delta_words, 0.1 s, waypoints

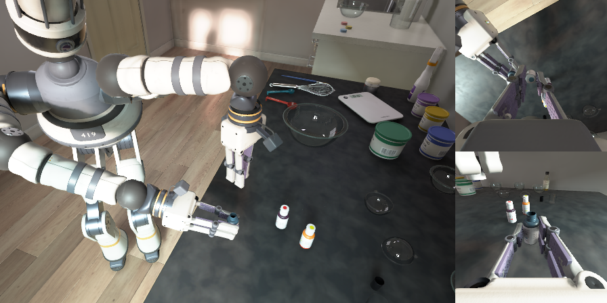R 21 537 391, 96 22 -16, -16 0 -99, 26. L 40 437 454, 0 100 -1, 68 1 73, 18. Camera 598, 2 64 77, 100 -3 0

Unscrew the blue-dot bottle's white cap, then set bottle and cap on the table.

R down 24 tipaway 0 close 25 L right 6 down 26 away 31 tipaway 1 close 6
